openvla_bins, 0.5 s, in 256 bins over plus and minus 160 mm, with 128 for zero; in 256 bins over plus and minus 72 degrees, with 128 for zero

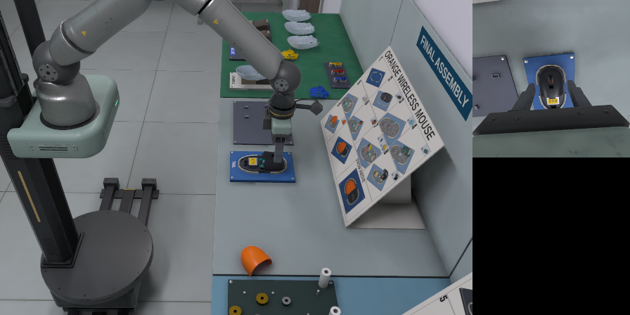R 110 -22 1204, -3 75 66, -1 66 -75, 62. Base. Camera 1648, 2 -75 -66

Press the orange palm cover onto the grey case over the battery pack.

109 178 63 127 152 149 144 128 128 128
